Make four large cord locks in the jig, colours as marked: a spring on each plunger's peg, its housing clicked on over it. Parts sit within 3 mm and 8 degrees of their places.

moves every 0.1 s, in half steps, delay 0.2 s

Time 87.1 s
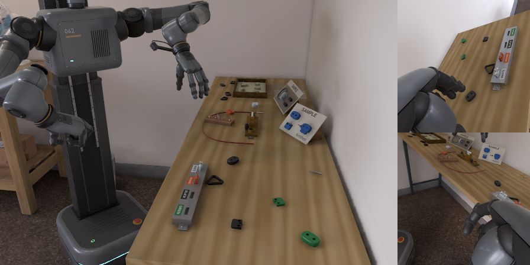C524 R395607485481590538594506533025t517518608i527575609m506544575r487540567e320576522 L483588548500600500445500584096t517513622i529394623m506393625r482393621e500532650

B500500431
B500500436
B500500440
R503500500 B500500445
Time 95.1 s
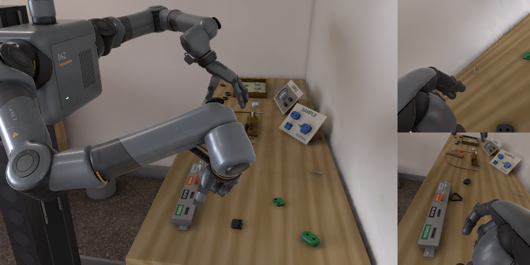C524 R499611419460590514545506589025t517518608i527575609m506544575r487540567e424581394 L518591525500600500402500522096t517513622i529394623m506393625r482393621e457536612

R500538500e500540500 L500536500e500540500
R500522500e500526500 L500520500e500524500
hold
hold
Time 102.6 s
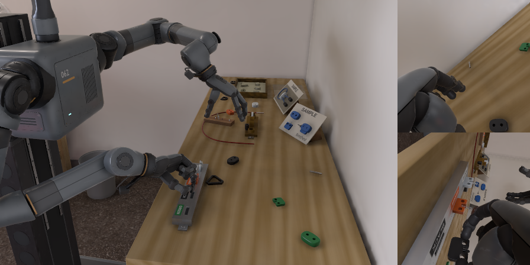C524 R492630466583550475534491594015t517524607i526567609m506544568r487541561e369618415 L518600525500600500402500522096t517513622i529394623m506393625r482393621e457544612

hold
R500500500
R499504498503498500500
R499506498507498500500
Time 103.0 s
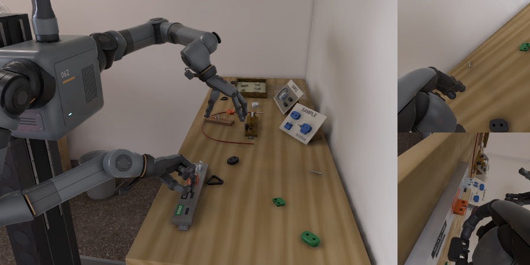C524 R492630466583550475534491594015t517524607i526567609m506544568r487541561e368618416 L518600525500600500402500522096t517513622i529394623m506393625r482393621e457544612

R498508497509496499500
R498508497510496497500
R499510498509498499500
R499510498506498498500
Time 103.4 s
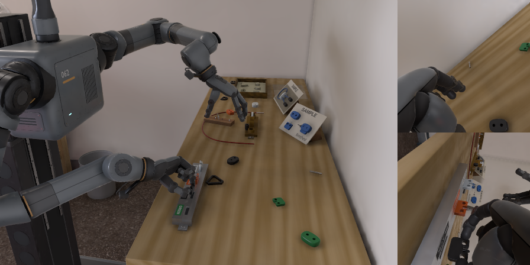C524 R492632466584550480532484594015t517524607i526567609m506544568r487541561e367617414 L518600525500600500402500522096t517513622i529394623m506393625r482393621e457544612

R500508500
R500508500
R498508501
R497506500
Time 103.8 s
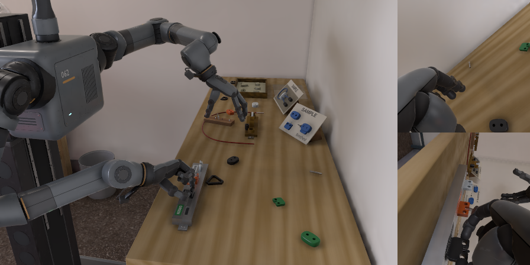C524 R492634466585550482531482593015t517524607i526567609m506544568r487541561e366616414 L518600525500600500402500522096t517513622i529394623m506393625r482393621e457544612

R497506500
hold
hold
R500502500
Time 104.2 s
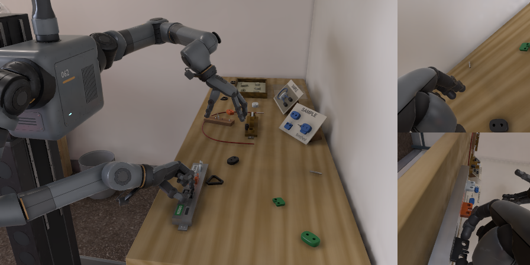C524 R491635466585550482531482593015t517524607i526567609m506544568r487541561e365616414 L518600525500600500402500522096t517513622i529394623m506393625r482393621e457544612

hold
hold
Rt501500500i500498499
Ri500499500
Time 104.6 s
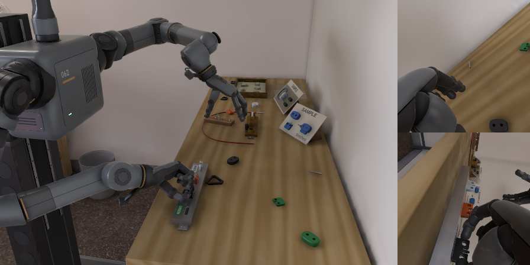C524 R491635466585550482531482593015t517524607i526567609m506544568r487541561e365616414 L518600525500600500402500522096t517513622i529394623m506393625r482393621e457544612

Rt500499500i500501500
hold
Rt499497500i500502500
Ri500503500
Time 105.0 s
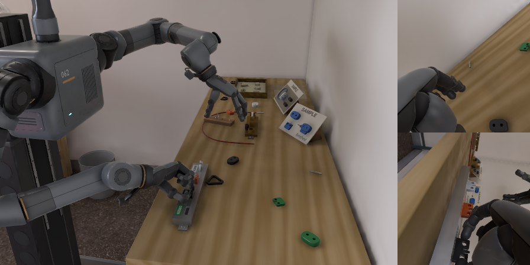C524 R491635466585550482531482593016t518523607i526568609m506544568r487541561e365616414 L518600525500600500402500522096t517513622i529394623m506393625r482393621e457544612

Rt500498500
Ri500503500m500500501r500500501
R498498501t500498500i500503500m500500504r500499503
R496492501m500500505r500499504
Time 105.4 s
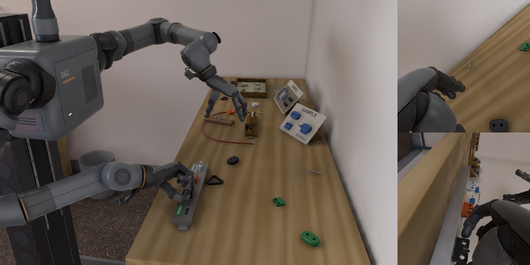C524 R492635466585550482531482593020t517521607i526571609m506544568r487541561e365616414 L518600525500600500402500522096t517513622i529394623m506393625r482393621e457544612

R493484500m500500504r500499504
R497472500500498503500i500501500m500500503r500500503
R507462500499496506500
R529458499500492507500r500500501
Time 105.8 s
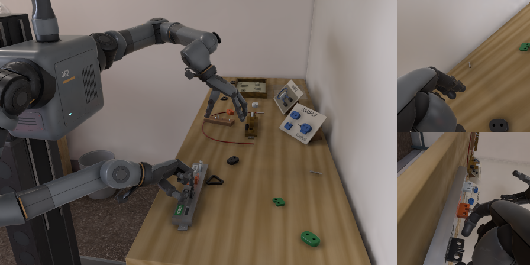C524 R491632466584551482530482594023t517519607i526573609m506544574r487540565e365615412 L518600525500600500402500522096t517513622i529394623m506393625r482393621e457544612

R551460496500488510500t500498500i500502500
R576466493500482514500
R593474490500478517500i500501500
R602482488500476517500e639410437
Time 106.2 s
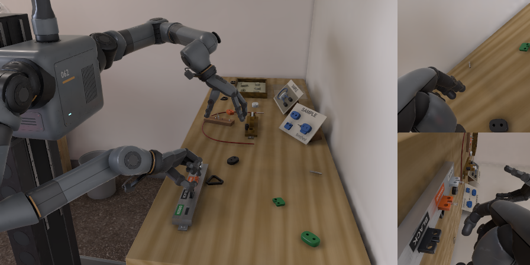C524 R501624466581557490523485596025t517518607i527575609m506544575r487540566e385608398 L518600525500600500402500522096t517513622i529394623m506393625r482393621e457544612

R602490488501476519500e633400456
R602498488501476519500e629394474
R604506484500478520500e618418504
R600518485501478519500e602462536
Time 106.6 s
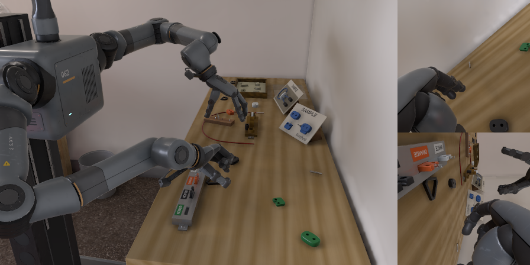C524 R523623463573568503507487599026t517517607i527575609m506544575r487540566e414588388 L518601525500600500402500522096t517513622i529394623m506393625r482393621e457544612

R590530492503478518500e591492558
R575540495502482516500
R560542499501484512500
R542538497500490507500
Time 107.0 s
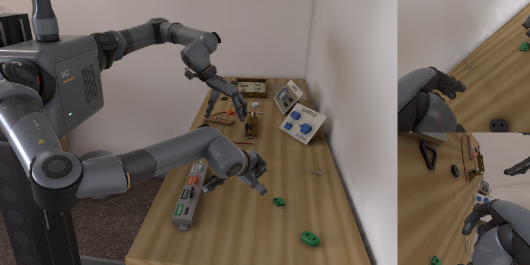C524 R543629461563577513494487599026t517517607i527575609m506544575r487540566e435583399 L518600525500600500402500522096t517513622i529394623m506393625r482393621e457544612

R527528496499494506500
R512516496
hold
hold
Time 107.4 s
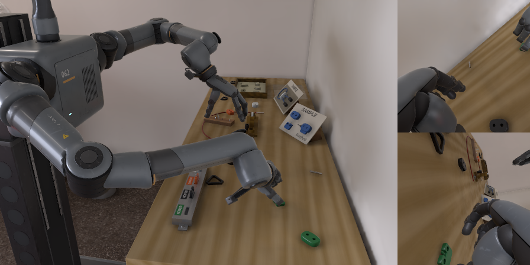C524 R549636460558579517489487599026t517517607i527575609m506544575r487540566e442584408 L518601525500600500402500522096t517513622i529394623m506393625r482393621e457544612

hold
R503510500t500502501i500498500
R507520503500502500500t501502500i500497499
R511526505t500502500i500499500
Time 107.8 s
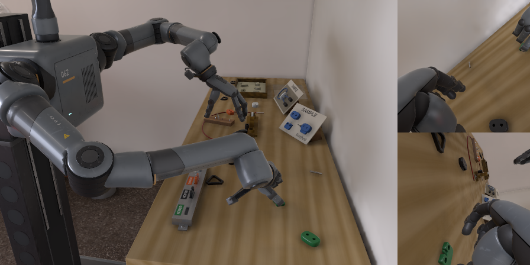C524 R550637460558579517489488599025t517517607i527575609m506544575r487540566e442584409 L518600525500600500402500522096t517513622i529394623m506393625r482393621e457544612

R512528503500502497500t500502500i500498500
R511524505t500501500i500501500
R508520501t500499500
R506512501t500499500i500501500
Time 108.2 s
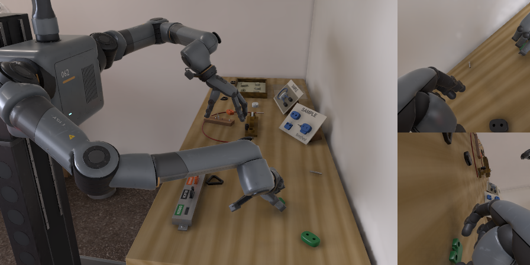C524 R552642461559579516490487599022t517520608i526573609m506544575r487540566e444586413 L518601525500600500402500522096t517513622i529394623m506393625r482393621e457544612

R503508500
hold
hold
hold
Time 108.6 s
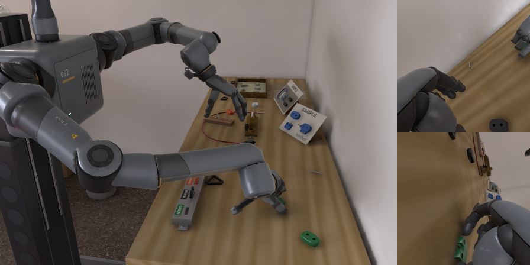C524 R553643461560579516490487599023t517519607i526574609m506544575r487540566e445587415 L518600525500600500402500522096t517513622i529394623m506393625r482393621e457544612

Rt501504500i500495500
hold
R500506500
Rt501503501i500495501
Rt500502501
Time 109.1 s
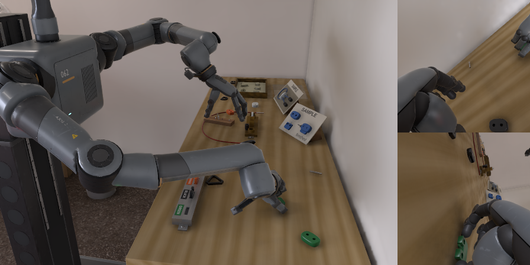C524 R553644462560579516490487599018t517522607i526570608m506544575r487540566e445587415 L518600525500600500402500522096t517513622i529394623m506393625r482393621e457544612

Ri499495500
Rt500499499i500499499
Rt501502499i500497499m500500497r500500498
Ri500498499r500500497
